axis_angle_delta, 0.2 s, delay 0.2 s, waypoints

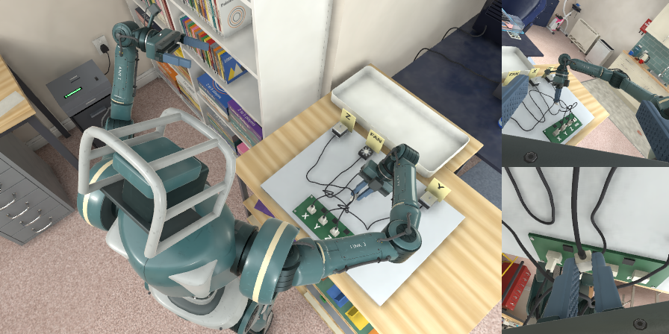R 442 -345 100, -40 42 -82, -21 -91 -36, 15. L 467 183 521, 8 -99 -12, -92 -12 37, 110. Base. Camera -134 -317 1236, 41 26 -87, 41 -91 -8

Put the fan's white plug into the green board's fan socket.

right position: -2.0 -4.2 3.3; rotation: 0.65 -0.66 0.37 17.8; gripper: 0.0
left position: 0.0 0.0 0.0
base: -0.1 0.0 0.0
